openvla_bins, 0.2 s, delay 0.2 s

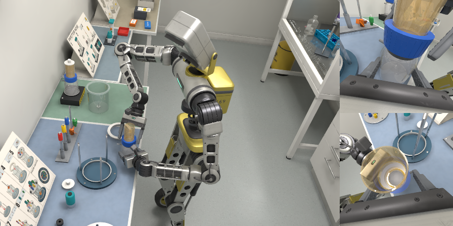R -200 127 1599, -27 96 3, -95 -27 14, 86. L -208 194 1645, -48 -28 83, 88 -22 43, 79. Base. Camera 2048, 12 -77 -63

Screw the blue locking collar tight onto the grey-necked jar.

128 128 128 131 113 117 200 128 128 128 128 128 128 164 128 128 128
